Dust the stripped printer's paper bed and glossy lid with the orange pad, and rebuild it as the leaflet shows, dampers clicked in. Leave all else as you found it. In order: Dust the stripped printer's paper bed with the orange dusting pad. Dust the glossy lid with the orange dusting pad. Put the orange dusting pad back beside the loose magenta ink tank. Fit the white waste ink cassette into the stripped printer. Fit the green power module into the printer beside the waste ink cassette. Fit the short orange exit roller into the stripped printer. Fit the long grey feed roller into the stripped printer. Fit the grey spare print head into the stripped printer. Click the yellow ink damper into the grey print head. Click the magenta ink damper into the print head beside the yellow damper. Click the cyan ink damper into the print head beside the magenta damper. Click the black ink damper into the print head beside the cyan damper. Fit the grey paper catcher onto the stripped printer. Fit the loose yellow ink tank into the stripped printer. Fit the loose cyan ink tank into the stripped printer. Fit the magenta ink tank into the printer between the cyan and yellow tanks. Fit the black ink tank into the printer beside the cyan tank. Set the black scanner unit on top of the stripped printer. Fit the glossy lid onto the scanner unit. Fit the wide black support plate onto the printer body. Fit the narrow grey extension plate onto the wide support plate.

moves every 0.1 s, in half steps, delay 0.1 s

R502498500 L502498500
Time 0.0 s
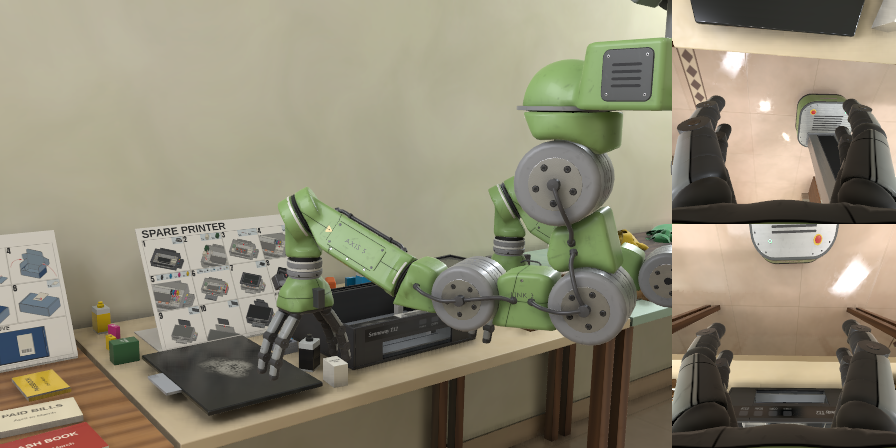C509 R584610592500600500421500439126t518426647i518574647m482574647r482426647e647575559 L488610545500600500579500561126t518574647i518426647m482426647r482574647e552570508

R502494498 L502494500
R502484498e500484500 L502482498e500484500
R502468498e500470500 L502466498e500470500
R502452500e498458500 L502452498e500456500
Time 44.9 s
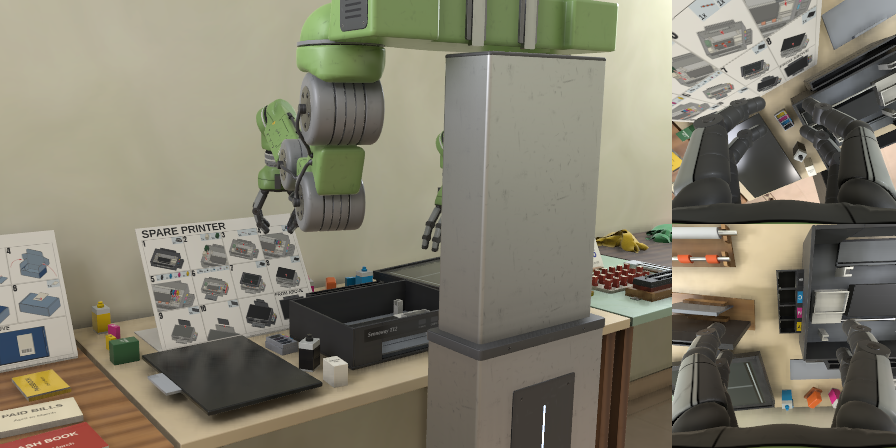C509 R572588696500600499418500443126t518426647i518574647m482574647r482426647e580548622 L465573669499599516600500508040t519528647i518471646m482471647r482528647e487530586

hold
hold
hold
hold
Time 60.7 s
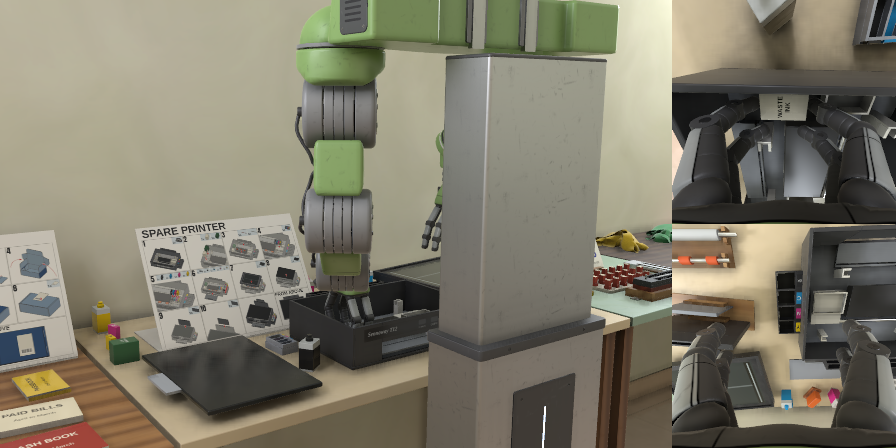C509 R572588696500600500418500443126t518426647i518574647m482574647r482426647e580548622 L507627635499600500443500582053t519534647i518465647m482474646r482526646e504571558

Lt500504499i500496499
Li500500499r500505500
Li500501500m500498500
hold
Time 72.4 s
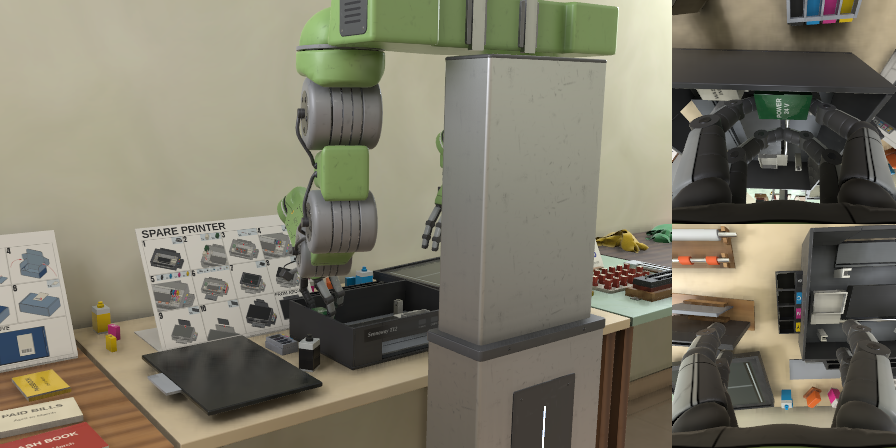C509 R572588696500600500418500443126t518426647i518574647m482574647r482426647e580547622 L494619652525596515443502582049t519531646i518466646m482495639r482505639e495566567

hold
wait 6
L498498496
hold
hold
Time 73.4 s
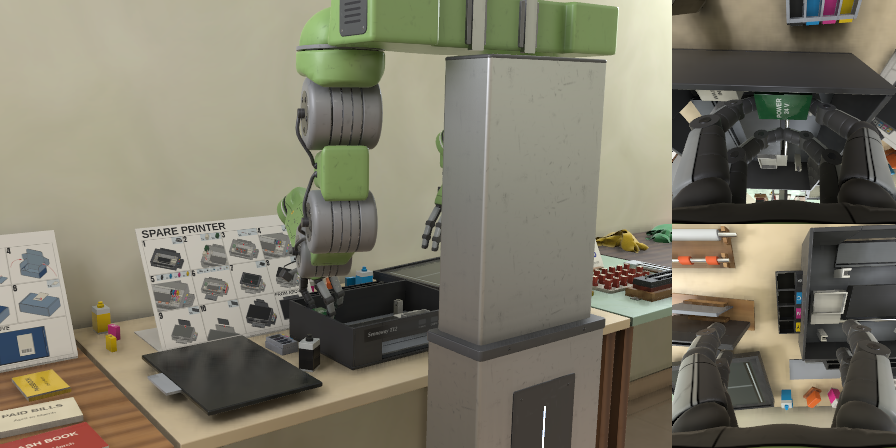C509 R572588696500600500418500443126t518426647i518574647m482574647r482426647e580547622 L494619652525596515443501582049t519531646i518466646m482495639r482505639e495567567

hold
L498504498
L496512500502500498500
L496520500
L498522498
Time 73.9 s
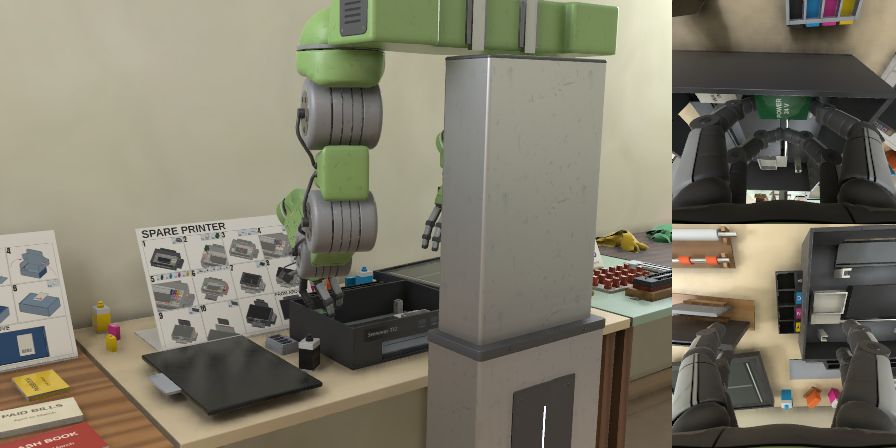C509 R572588696500600500418500443126t518426647i518574647m482574647r482426647e580547622 L494621652525595516443501582049t519531646i518466646m482495639r482505639e494567566

L500522496
L500520496
L500514496t499464485i501552474m500520487
L500506498i501552474
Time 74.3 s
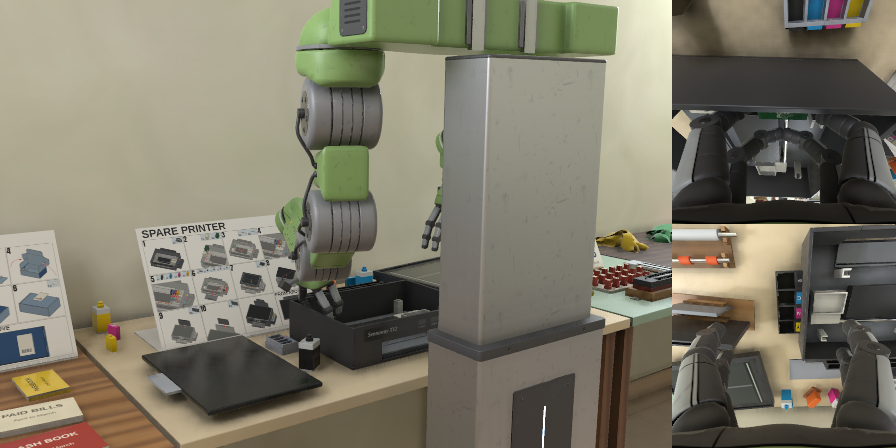C509 R572588696500600500418500443126t518426647i518574647m482574647r482426647e580547622 L494625652526595516443501582049t519531646i518466646m482495639r482505639e495569566

Li501552474
Li501552474
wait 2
Lt500505500i500508499
Lt500521499i500485500
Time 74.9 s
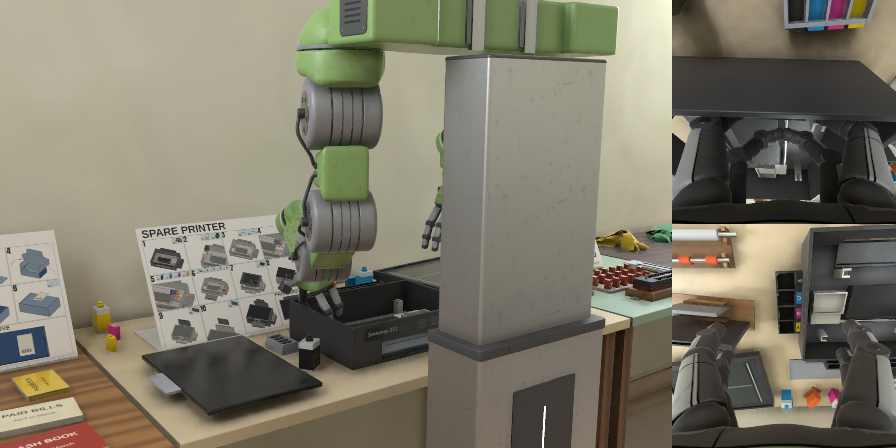C509 R572588696500600500418500443126t518426647i518574647m482574647r482426647e580547622 L494626652525595516443501582049t518531646i518466646m482495639r482505639e495569566

L498500498t500526498i500484500
Lt500516499i500482500
L498500498t500496501i500497500
Lt501488502i500506500
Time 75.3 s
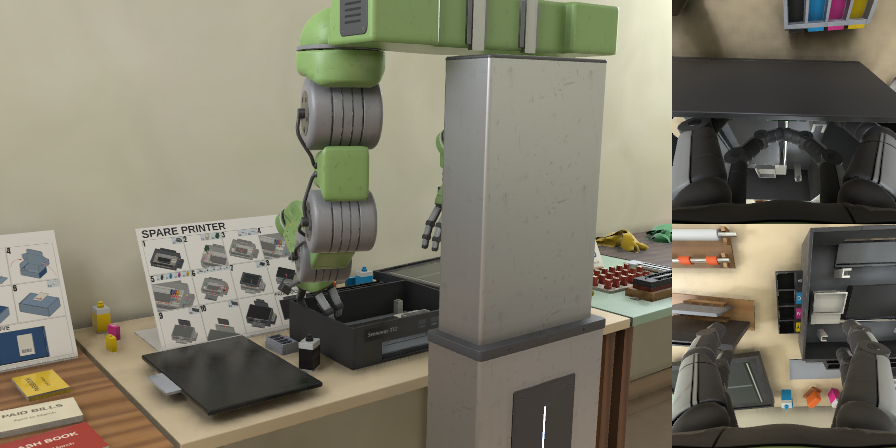C509 R572588696500600500418500443126t518426647i518574647m482574647r482426647e580547622 L494626652526595516443501582087t518554645i518451647m482495639r482505639e495569566

Lt501489501i500511499r500480487
Li500507500
Li500502500
hold
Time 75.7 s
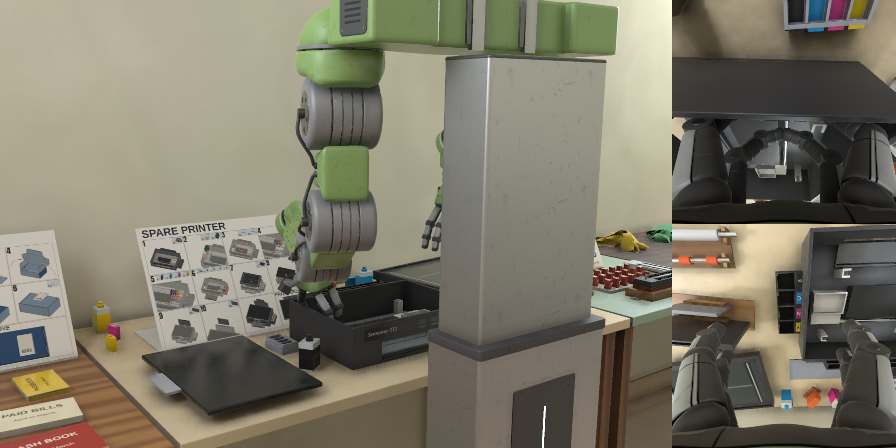C509 R572588696500600500418500443126t518426647i518574647m482574647r482426647e580547622 L494626652525595516443501582066t518541646i518459647m482495639r482505639e495569566

hold
R506500499500496500500t500505500i500495500m500495500r500505500 L496486496
R514504499500488500500t500511500i500489500m500489500r500511500 L495470493
R528512501498478500500t500511500i500489500m500489500r500511500 L493444493
R538518499498470498500t500509499i500489499m500489499r500511499 L491428491
R546520502498464498500t500506500i500489500m500489500r500511500 L483426484498498500500
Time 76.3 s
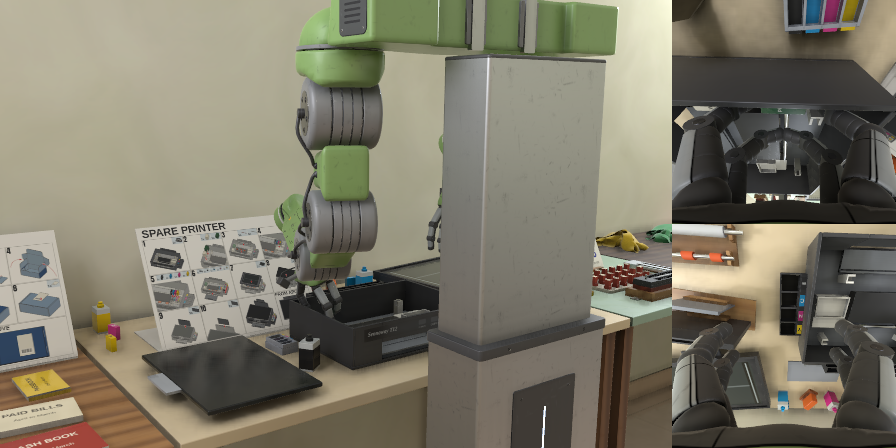C509 R576590696500600499425499434109t518438647i518562647m482562647r482438647e581547622 L493619651525595517443501582066t518541646i518459646m482495639r482505639e494566566

R550522503496460498500t500505500i500489500m500489500r500511500 L473440469496494502500
R550522505496460498500t500506500i500488500m500488500r500512500 L452460449494486501500
R550522503496460498500t500507500i500489500m500489500r500511500 L432478429490480503500
R548520502498460500500t500508500i500489500m500489500r500511500 L421490418488476503500
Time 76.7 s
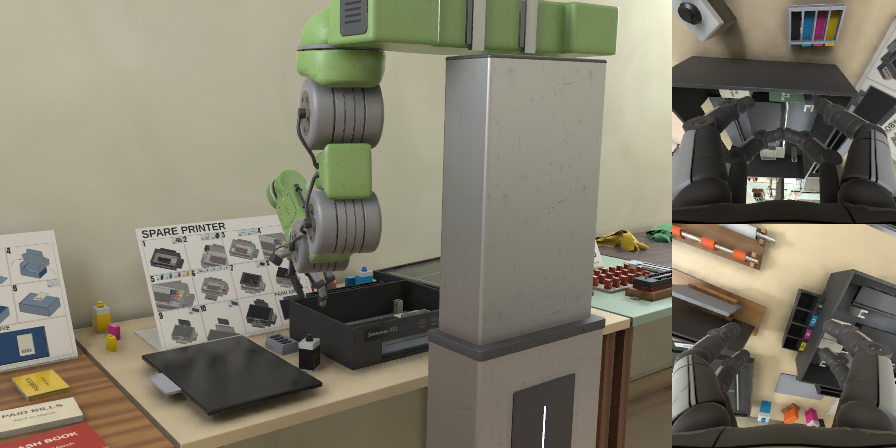C509 R586595697502600496446498416087t518446647i518548647m482548647r482452647e584547624 L485608644523596516437503578066t518541646i518459646m482495639r482505639e493564561

R550520503498462500500t500508500i500488500m500488500r500512500 L420494414488474503500
R550522503496462500500t500509500i500488500m500488500r500512500 L420496414488474505500
R550522505496462500500t500509500i500488500m500488500r500512500 L420498414489474505500
R550522505496460500500t500509500i500488500m500488500r500512500 L418498414489474505500
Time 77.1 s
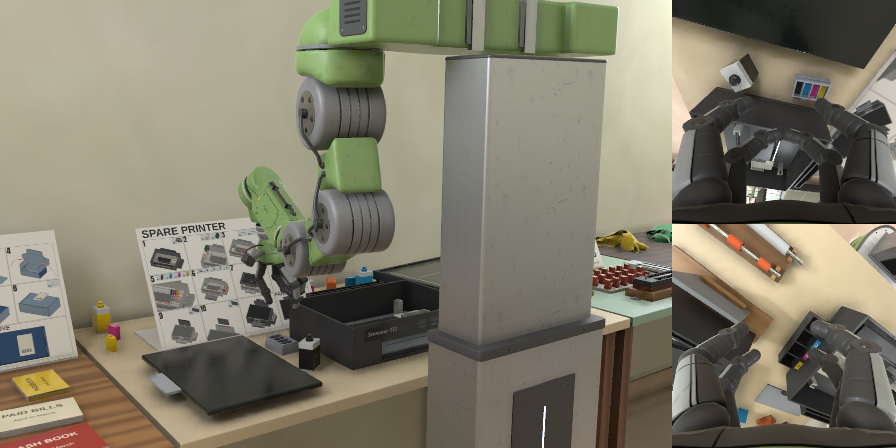C509 R596600698503600494471495404062t518456647i518534647m482534647r482466647e588547626 L469607627518598512424506565066t518541646i518459646m482495639r482505639e491563551

R550524505496460500500t500511500i500488500m500488500r500512500 L418498412489474505500
R548522502496460500500t500512500i500494500m500494500r500506500 L418496414489474507500
R548522502498462500500t500512500i500496500m500496500r500504500 L416498414489474507500
R548520504498462500500t500506500 L416498414489474507500
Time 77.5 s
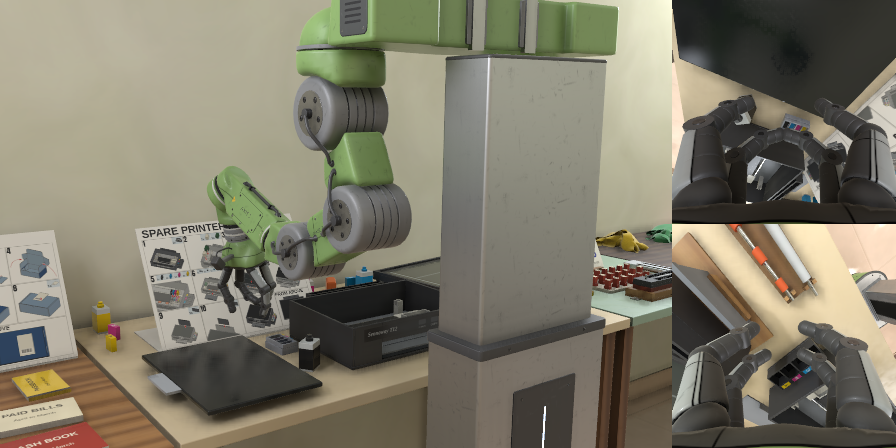C509 R606605699504600491499491400037t518470647i518523647m482523647r482477647e591547629 L452606610513599509414507550066t518541646i518459646m482495639r482505639e490562545

R550522503496462500500t500509497i500483495m500483495r500517495 L418498412489474507500
R550522505496462500500t500502500i500499500m500499500r500501500 L418496412491474507500
R550524505496462502500t500506499i500494498m500494498r500506498 L418498414491472507500
R550528505496462502500t500501501i500507502m500507502r500493502 L420498414493472509500
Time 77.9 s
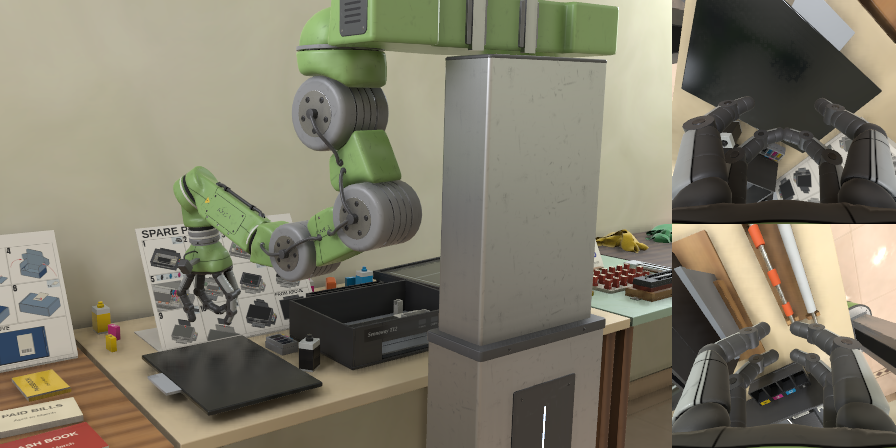C509 R616610701506599490525489404022t518478646i518515645m482515645r482485645e595546632 L435606593508600505406506533066t518541646i518459646m482495639r482505639e487561542

R548530502494462501500 L421498416493474509500
R542534502496466502500 L432498429493478507500
R534532501498472500500 L445498445495484506500
R520530500498484500500 L463498460496488504500
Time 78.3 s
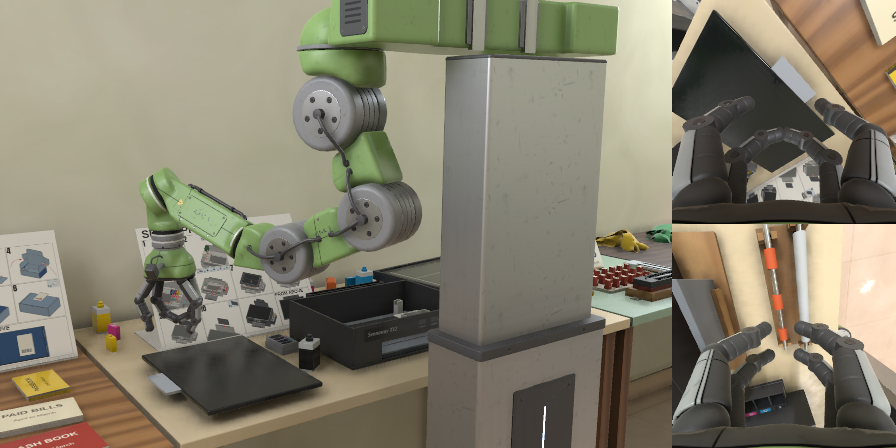C509 R625615701507599488547486413025t518479646i518520647m482520647r482480647e598546635 L421605579503600502402502517066t518541646i518459646m482495639r482505639e484561540

R510522499500492500500 L478498474498492504500
R504514498 L489498485
R502508498 L493500491
hold
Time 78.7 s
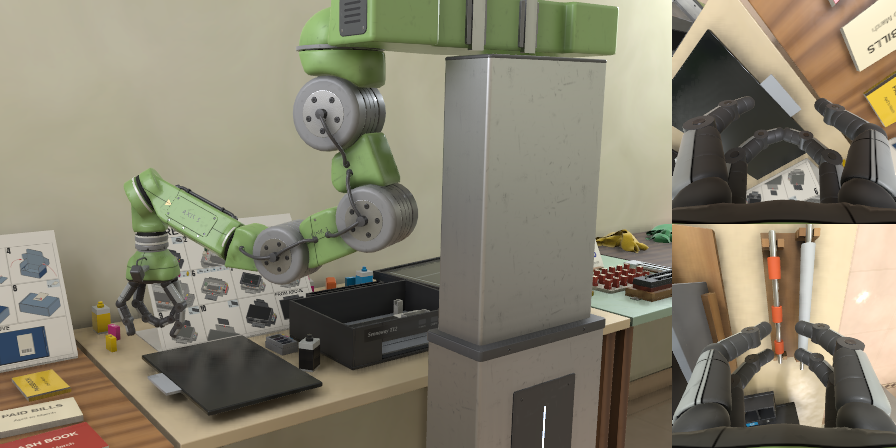C509 R628621702508599487554485417025t518479646i518520647m482520647r482480647e600548637 L416605573500600500401500511066t518541646i518459646m482495639r482505639e482561540

hold
hold
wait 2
R498512498500498500500
R498528500
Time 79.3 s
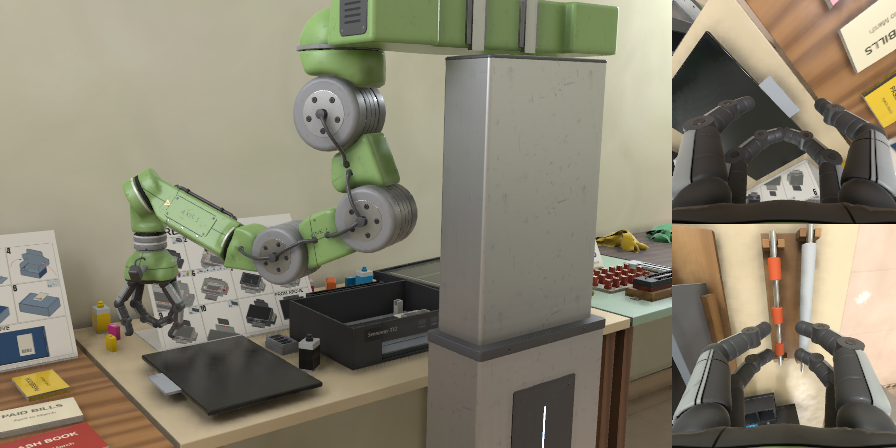C509 R628621702508599488554485417025t518479646i518520647m482520647r482480647e600548636 L415605573500600500401500511066t518541646i518459646m482495639r482505639e482562540

R498546500
R498556500
R496550498
R498532498
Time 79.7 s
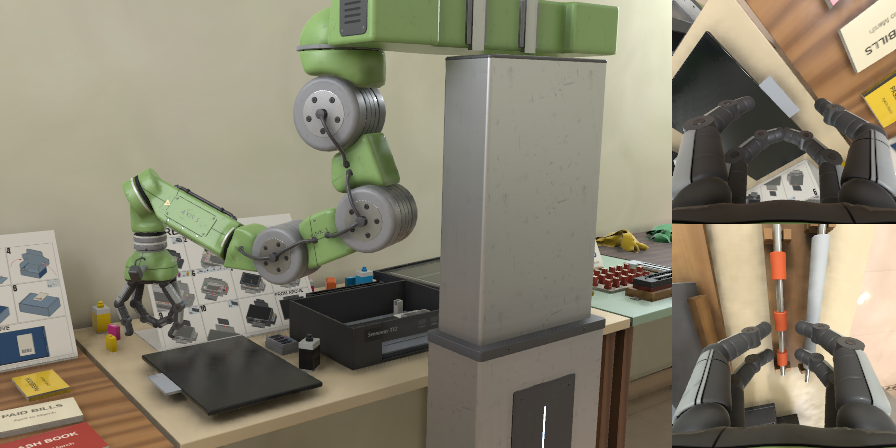C509 R627631702508599487554485417025t518479646i518520647m482520647r482480647e600552638 L415605573500600500401500511066t518541646i518459646m482495639r482505639e482562540

R500516498
R500508498
R500502498
Re498518500 Le498508502
